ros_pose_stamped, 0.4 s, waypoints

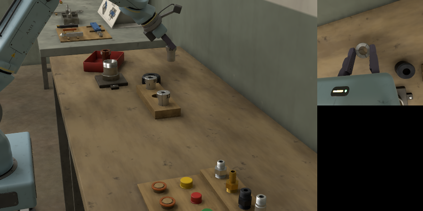R 665 246 94, 63 -5 -77, -5 -100 2, 34. Camera 202 -1179 489, 26 89 -38, 96 -28 -1
pose: {position: {x: 0.6648, y: 0.2456, z: 0.0942}, orientation: {x: 0.941, y: -0.021, z: 0.338, w: 0.018}}
gripper: {position: 0.0342}

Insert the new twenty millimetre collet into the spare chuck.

pose: {position: {x: 0.6284, y: 0.2367, z: 0.1474}, orientation: {x: 0.941, y: -0.021, z: 0.338, w: 0.017}}
gripper: {position: 0.0004}
